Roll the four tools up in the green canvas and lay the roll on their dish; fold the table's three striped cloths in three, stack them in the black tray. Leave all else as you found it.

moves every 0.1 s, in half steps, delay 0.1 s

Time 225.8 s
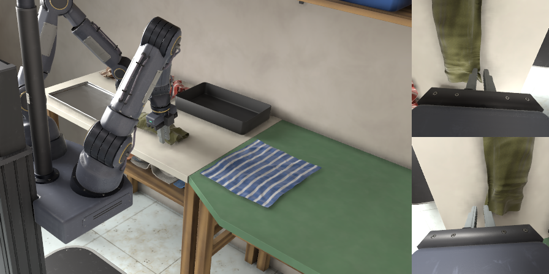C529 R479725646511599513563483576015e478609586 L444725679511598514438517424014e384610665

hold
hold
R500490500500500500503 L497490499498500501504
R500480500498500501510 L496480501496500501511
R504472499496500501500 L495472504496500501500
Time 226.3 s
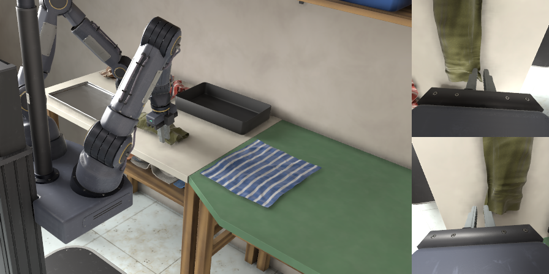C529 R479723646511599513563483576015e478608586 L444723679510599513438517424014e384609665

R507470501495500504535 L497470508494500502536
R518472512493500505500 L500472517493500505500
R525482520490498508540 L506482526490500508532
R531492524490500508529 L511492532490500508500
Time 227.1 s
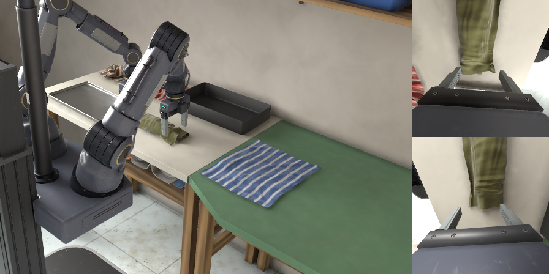C529 R488717654502600503563496577097e483612588 L446718689503600502437504423097e382613671

R513510512497500503505 L506510515497500503504
R507510508498500501500 L504510509
R504508505498500501500 L502508506498500501500
hold
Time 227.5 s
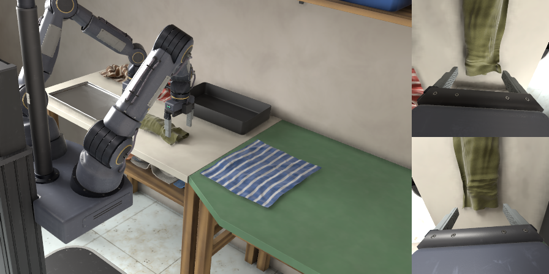C529 R491720656501600500563499578104e486615592 L448720692500600500437500423104e385616674

hold
R499498498
hold
L498500501
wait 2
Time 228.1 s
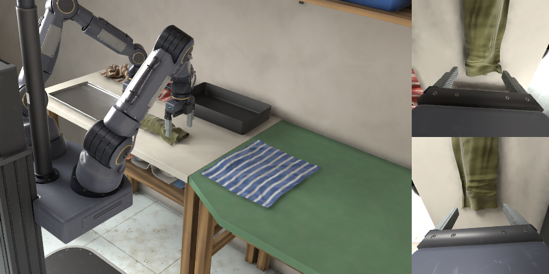C529 R491720656500600500563500578104e486616593 L448720692500600499437500423104e386616675

L499498498
hold
hold
L499498498
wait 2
R493508505500500500506 L498506490503500501506
R489518511 L496516484
R491522510 L495522487
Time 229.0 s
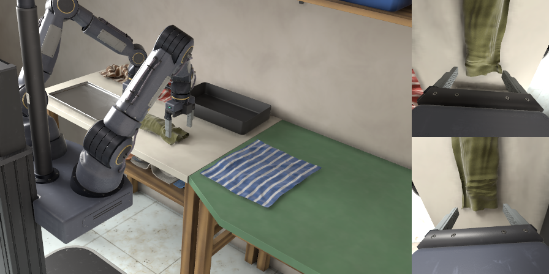C529 R491721657500600500563500578104e486616593 L448721692500600500437500423104e386616675

R494524502 L496524495
R497522499 L499524498
R499520498 L499520498
R499516498 L499516498
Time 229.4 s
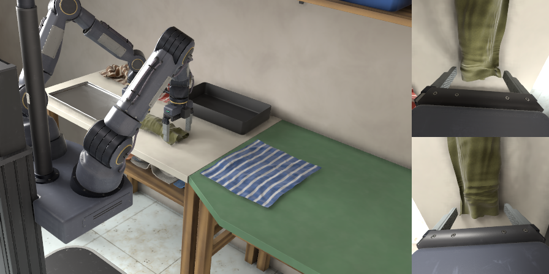C529 R489726658500600500563500578110e487618597 L447726690500600500437500423110e388617675

R499510498 L497512499
R499504498
R499502498500500500492 L499500498500498500492
R500500500 L502498499
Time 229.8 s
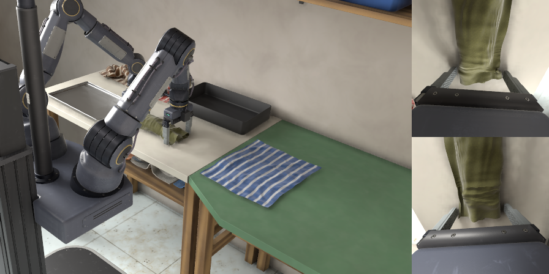C529 R490728658500600500563500578110e487619598 L447728690500600500437500423110e390618676

R501498502500500500484 L503500501500500500484
L501500504
R500498500500500500492 L501498504500500500476
R500498500 L503498501
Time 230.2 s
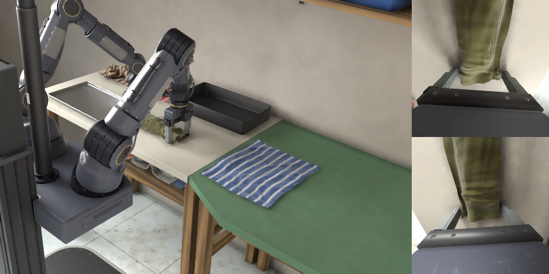C529 R490728658500600500563500578094e487620598 L448729691500600500437500422097e390619676

R501500502502500499491 L503498501500500500492
L503498503
R500498500500500500492 L501498504502500499492
R501498502 L501500504
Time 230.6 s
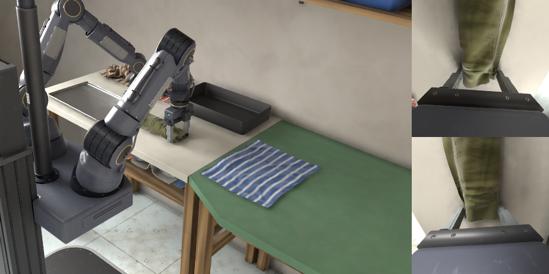C529 R490728659500600500563500578077e487620598 L449728691499600500437500422078e390619677

R501500502500500500492 L503498501500500500492
L503498501
R500498500500500500492 L501498502500500500492
R501498502 L501500504
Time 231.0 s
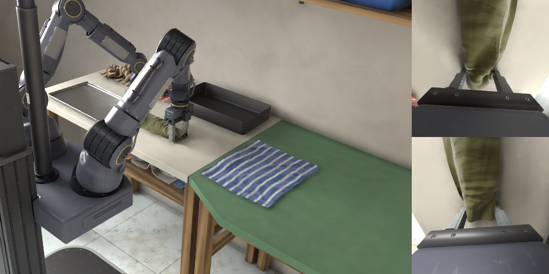C529 R490729659500600500563500578061e488620599 L449728692500600500437500422062e391620677

L503500503
hold
hold
R500498500500500500492 L499498498500500500492
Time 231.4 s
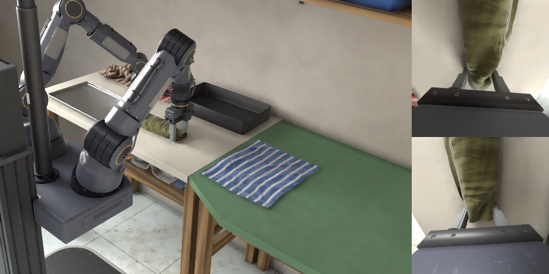C529 R490728660500600500563500578053e488620599 L450729693500600501437500422054e391620677

hold
hold
hold
R499500498502500499492 L497498499500500500492
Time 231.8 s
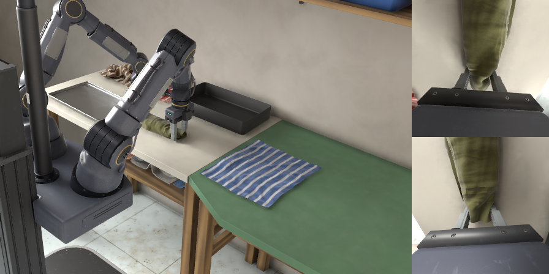C529 R491728660500600500563500578045e488620599 L450729693499600500437500422046e391620677

hold
hold
hold
R499498498500500500492 L499500498499500498492
